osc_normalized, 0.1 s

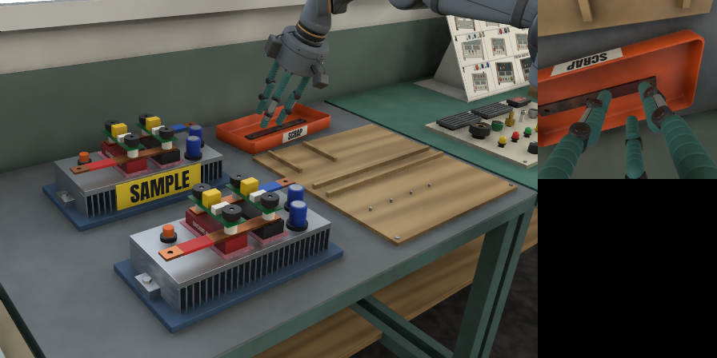R 64 -770 49, 14 -36 -92, 81 57 -10, 42. Camera 829 139 494, -58 -68 -45, -78 63 6

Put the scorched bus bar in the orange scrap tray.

[0.000, 0.057, 0.097, 0.032, 0.021, 0.001, 0.35]
